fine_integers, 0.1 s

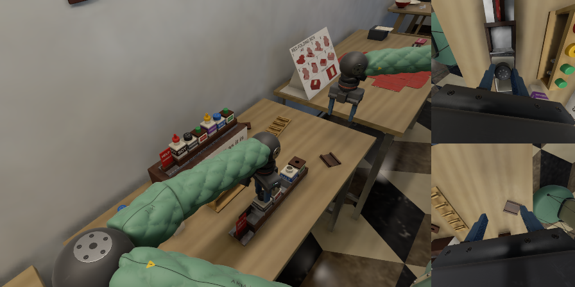R 644 -360 182, 0 0 -100, -98 -18 0, 70. L 606 105 104, 0 0 -100, 99 -14 0, 34. Camera 216 522 807, 64 -42 -64, -60 -79 -9
64400,-36017,18243,-24099,20135,11,7029,60602,10539,10402,-23706,-20569,16,3403

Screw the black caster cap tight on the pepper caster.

64387,-36023,18247,-24109,20130,8,7030,60678,10554,10380,-25636,-18082,14,3009
